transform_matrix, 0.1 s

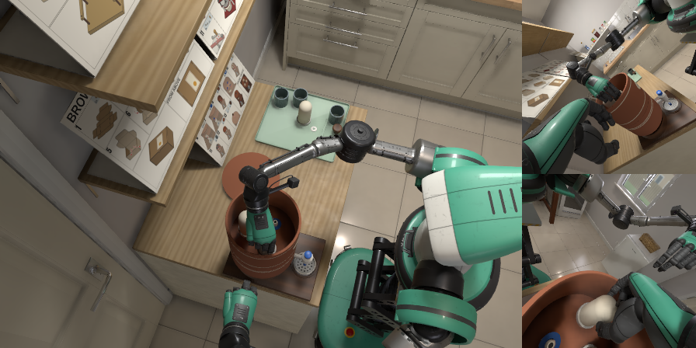R 482 107 321, 0 -1 -100, -47 88 -1, 30, tips 15 15 124, 15 76 126, 7 44 74, -10 40 66, -21 39 59. L 485 299 388, 19 -25 -95, -4 97 -26, 24, tips 15 -27 124, 23 -67 125, 6 -66 125, -10 -40 66, -22 -40 59. Base. Camera 382 484 1556, 13 -42 -90, -96 -29 0
right matrix: -0.885 -0.466 0.002 0.482 -0.466 0.885 -0.009 0.107 0.002 -0.008 -1.000 0.321; gripper: 0.030; thumb: 0.015 0.015 0.124; index: 0.015 0.076 0.126; middle: 0.007 0.044 0.074; ring: -0.010 0.040 0.066; little: -0.021 0.039 0.059
left matrix: -0.981 -0.037 0.189 0.485 -0.084 0.965 -0.248 0.299 -0.173 -0.259 -0.950 0.388; gripper: 0.024; thumb: 0.015 -0.027 0.124; index: 0.023 -0.067 0.125; middle: 0.006 -0.066 0.125; ring: -0.010 -0.040 0.066; little: -0.022 -0.040 0.059
base: 0.000 0.000 0.000

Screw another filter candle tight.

right matrix: -1.000 -0.031 -0.002 0.483 -0.031 0.999 -0.009 0.105 0.002 -0.009 -1.000 0.321; gripper: 0.013; thumb: 0.016 0.032 0.122; index: 0.016 0.061 0.123; middle: 0.007 0.043 0.071; ring: -0.010 0.040 0.063; little: -0.020 0.039 0.056
left matrix: -0.981 -0.037 0.189 0.485 -0.084 0.965 -0.247 0.298 -0.173 -0.258 -0.950 0.388; thumb: 0.015 -0.028 0.124; little: -0.021 -0.040 0.059
